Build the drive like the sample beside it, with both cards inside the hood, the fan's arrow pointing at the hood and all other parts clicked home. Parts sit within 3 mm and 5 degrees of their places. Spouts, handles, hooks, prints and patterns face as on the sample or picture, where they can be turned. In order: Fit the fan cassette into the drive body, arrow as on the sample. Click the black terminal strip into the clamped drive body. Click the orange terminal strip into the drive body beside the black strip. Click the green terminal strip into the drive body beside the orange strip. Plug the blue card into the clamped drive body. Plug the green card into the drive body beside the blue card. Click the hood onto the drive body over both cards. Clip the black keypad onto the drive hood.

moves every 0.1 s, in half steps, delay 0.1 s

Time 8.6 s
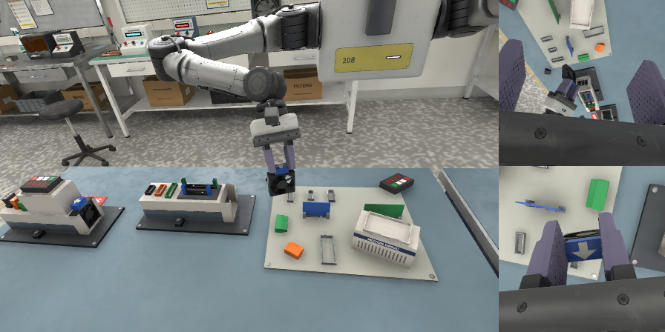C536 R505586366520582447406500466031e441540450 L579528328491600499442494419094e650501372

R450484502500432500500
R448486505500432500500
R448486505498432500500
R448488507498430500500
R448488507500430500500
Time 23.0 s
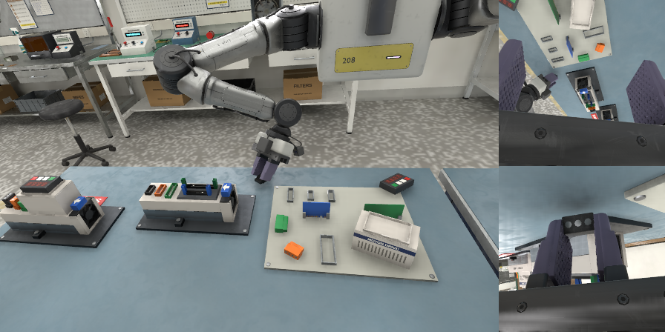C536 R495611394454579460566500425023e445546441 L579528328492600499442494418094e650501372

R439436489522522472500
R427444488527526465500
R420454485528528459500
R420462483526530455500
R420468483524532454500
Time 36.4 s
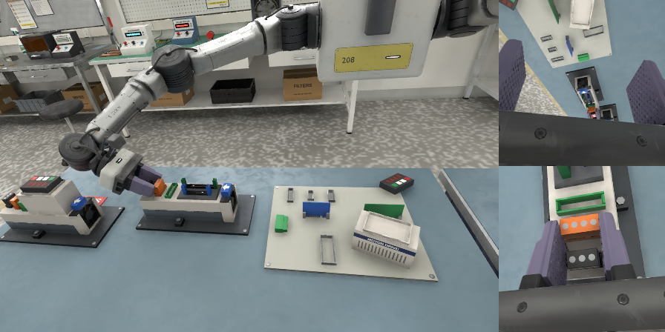C536 R434598376583554486484500401031e444549444 L579528328491600499442494419094e650501372

R500498500
R500496498
hold
hold
hold
R500496498500502500511
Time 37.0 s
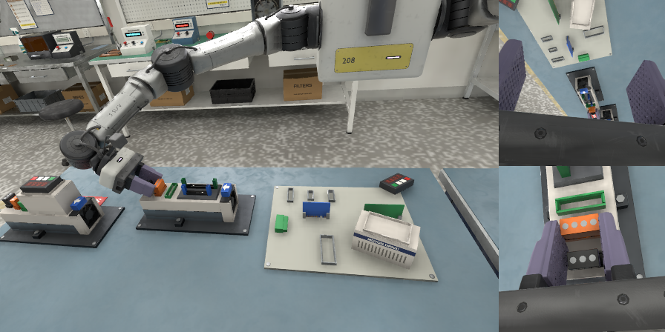C536 R434598376581557486483500401031e443548445 L579528328491600499442494419094e650501372

hold
hold
hold
hold
hold
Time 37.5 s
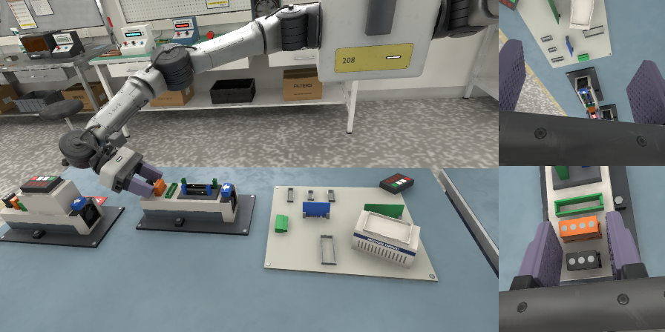C536 R434597376581557486482500402042e443548446 L579528328491600499442494418094e650501372

hold
hold
R492488501
R486472503
R480456504
R484450501500500500515
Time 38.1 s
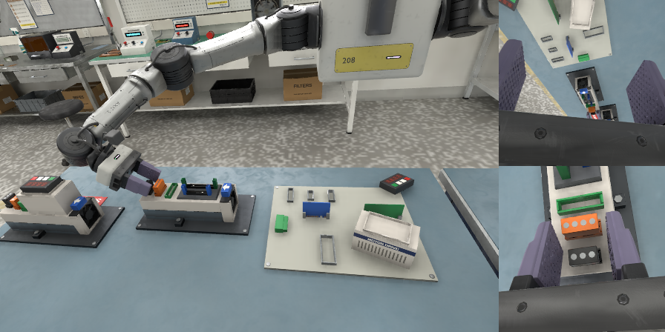C536 R432593376581556486482500402042e443546446 L579528328491600499442494418094e650501372

R512452495500500502500
R543460486502500504500
R578474477503500506500
R600488471501500506500
R610498470501500506500
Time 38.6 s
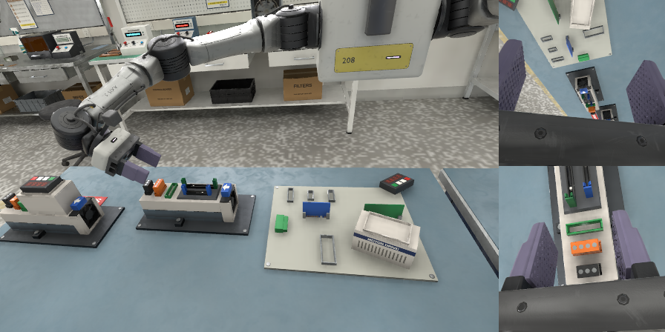C536 R445584372579560486482501402057e440541452 L579528328491600499442494419094e650501372

R612506468501502508500e497486508
R610514468501502508500
R610518470501502506500
R610524470501500506500
R610530470501500508500
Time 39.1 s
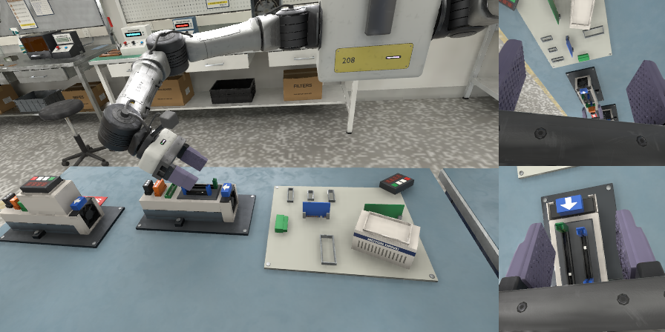C536 R470586365575564486481500402057e441540451 L579528328492600499442494419094e650501372

R608536470501500508500e514504457
R604540471501502506500e516502456
R600548473501502506500e521504446
R592556476501502506500
R574562479500500504500
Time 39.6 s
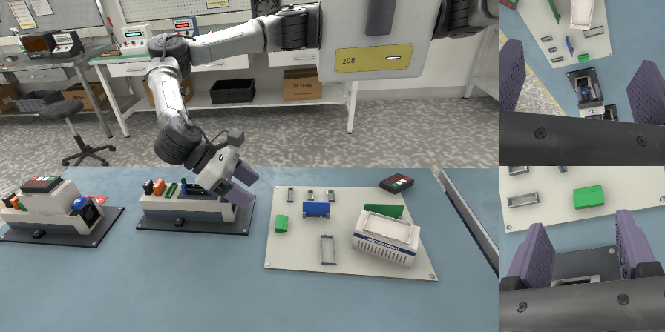C536 R497597357571569486481500402057e445541438 L579528328492600499442494419094e650501372

R553562485500500504500
R530550493
R512534497
R502518500
hold
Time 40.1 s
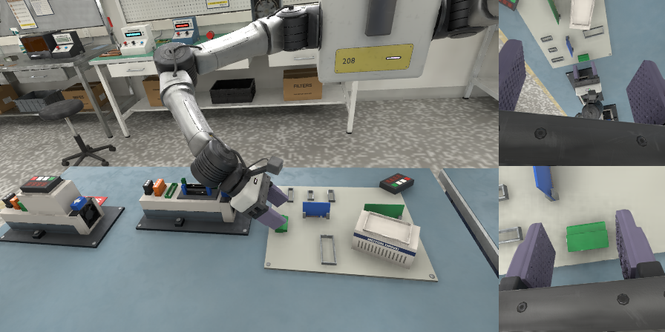C536 R507609355569571486480500402057e449546432 L579528328492600499442494419094e650501372

hold
hold
R500504500
R502508500
R506516497
